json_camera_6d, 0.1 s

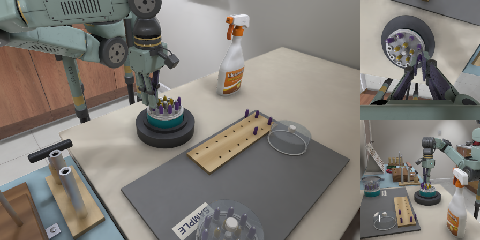R -77 -57 634, -1 81 59, -60 47 -65, 9. Base. Camera 456, 2 -80 -60
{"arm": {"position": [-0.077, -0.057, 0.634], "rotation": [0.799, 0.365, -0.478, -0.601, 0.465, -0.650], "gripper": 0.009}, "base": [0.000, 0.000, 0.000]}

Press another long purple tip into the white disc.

{"arm": {"position": [-0.077, -0.049, 0.640], "rotation": [0.798, 0.372, -0.474, -0.602, 0.466, -0.648], "gripper": 0.000}, "base": [0.000, 0.000, 0.000]}
